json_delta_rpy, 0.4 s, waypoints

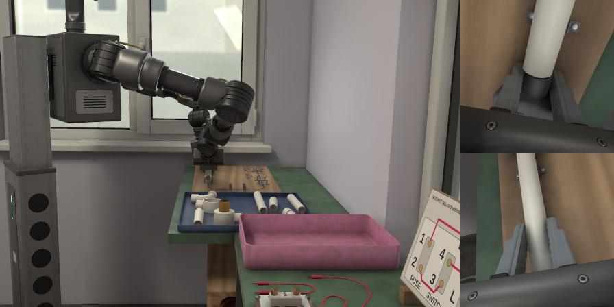R 517 -88 57, 41 65 -64, 85 -53 0, 23. L 612 65 31, 14 -13 -98, -83 53 -19, 30. Base. Camera -471 -1661 437, 56 81 -17, 82 -57 2

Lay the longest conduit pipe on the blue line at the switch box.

{"right": {"position": {"x": 0.4, "y": 1.3, "z": -2.0}, "rotation": {"roll": -3.0, "pitch": 2.0, "yaw": -0.1}, "grip": 0.00}, "left": {"position": {"x": 0.7, "y": 0.7, "z": -0.2}, "rotation": {"roll": -0.4, "pitch": -0.2, "yaw": 0.0}, "grip": 0.00}, "base": {"forward": 0.2, "left": 0.0, "turn_left": 0.0}}
